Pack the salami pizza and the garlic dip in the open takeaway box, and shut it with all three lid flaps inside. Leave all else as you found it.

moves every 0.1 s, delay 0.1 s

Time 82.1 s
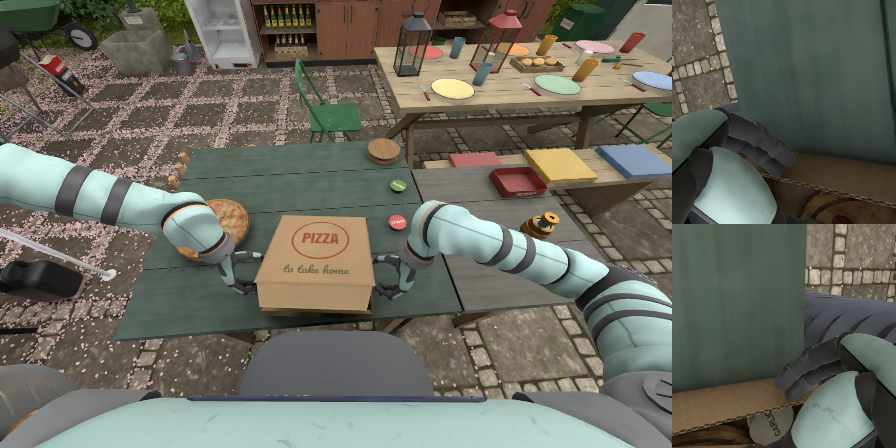C556 R525624299435570530531561427048t513507604i518568605m503568605e610589277 L457624301567570525536440571047t513492604i518432606m504432605e389527289

R509491499t496499500 L489490507t494504500
R510480499t496501500 L487482514499499500500
R510464499t500503500 L487474522497495500500t500499500
R508452498497501500500t503504500 L490474525493489500500t504495501
R503446497492503500500t504504500e505460519 L495482523487480499500t505494501
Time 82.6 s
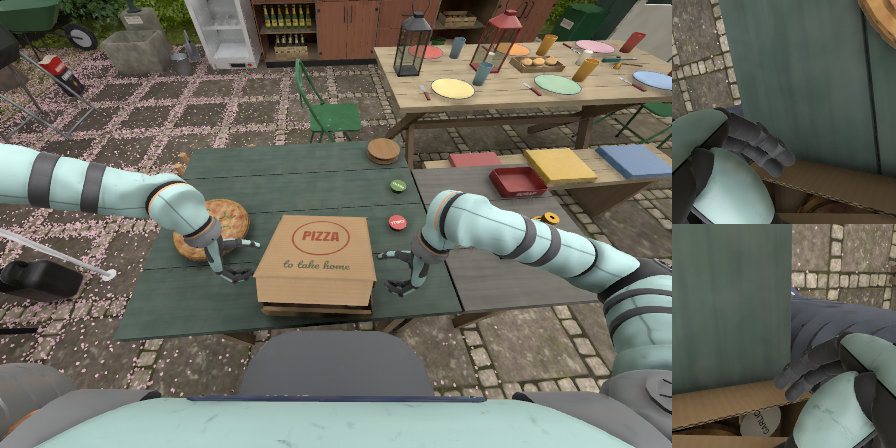C556 R529615298435570530532561427049t508506604i517568605m503568605e615581278 L451617307566570526534441574051t507496604i518432606m504432605e385524282

R499444497489505500500 L499490521482472499500t504496500
R494444496487507500500t502502500 L502495520480469498500
R486447495487507500500 L502496518480468498500
R476454496490505500500 L502496518480468498500
R465464496494503501500 L502495518480469498500e506506509
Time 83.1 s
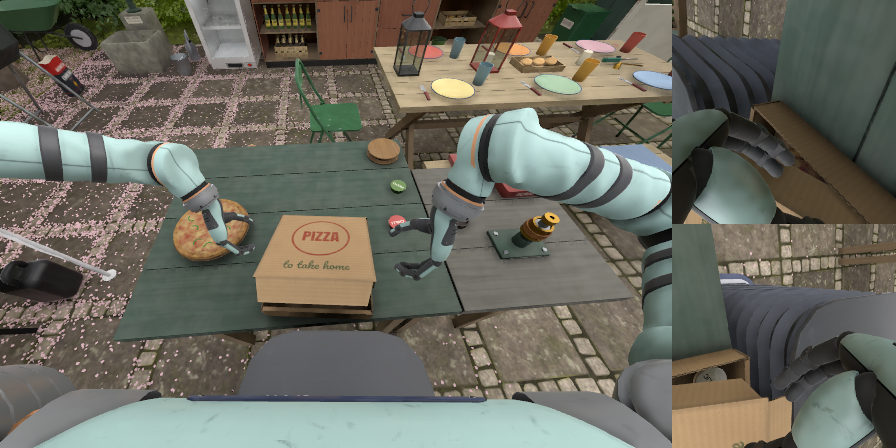C556 R526583296439576522523543413045t512510604i517568605m503568605e611555292 L450611320551580532482474595045t512490604i518432606m504432605e386527285

R455477496 L502496518480469498500
R449488497 L502496519481468499500
R447495498 L502496519481468499500
R453498497 L503496519480468498500
R465499497 L504496519480469498500
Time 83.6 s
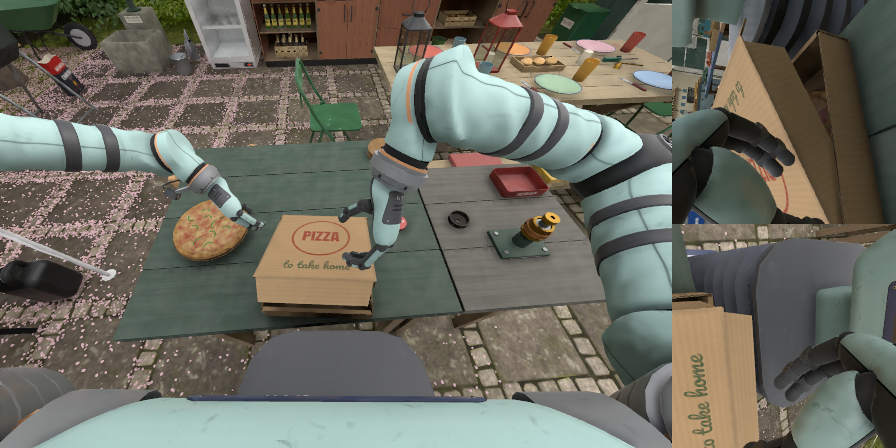C556 R500575295439577520521540411045t512510604i517568605m503568605e586551308 L451610331535590524428510569045t512490604i518432606m504432605e389530289

R479500498 L511498519482471500500
L524502519484474502500
R501499499 L539506519486477505500e530499526
L551510519487481508500
R502499499500500500500 L555515518489485508500
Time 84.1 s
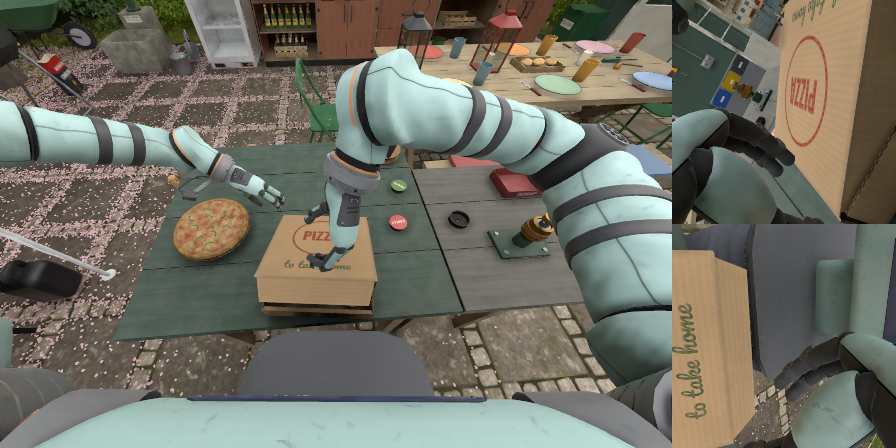C556 R492575294439576520521540411045t512510604i517568605m503568605e581551310 L461612341525596509405522523045t512490604i518432606m504432605e397531296

L552522515493489506500
L542525510496493504500
L528522505499497502500
L516515500
R499498499 L507507498
